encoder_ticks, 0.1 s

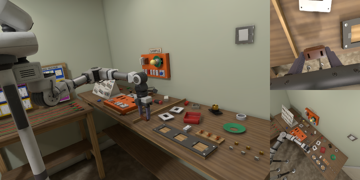R joints -26 96 93 106 85 86 103, 681 -220 62, 0 0 -100, -3 -100 0, 57. Torso joints 644. Base. Camera 132 -922 465, 56 78 -26, 79 -60 -13
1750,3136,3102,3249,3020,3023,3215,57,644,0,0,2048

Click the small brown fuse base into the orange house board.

1677,3168,3058,3256,2977,3055,3256,45,644,0,0,2048
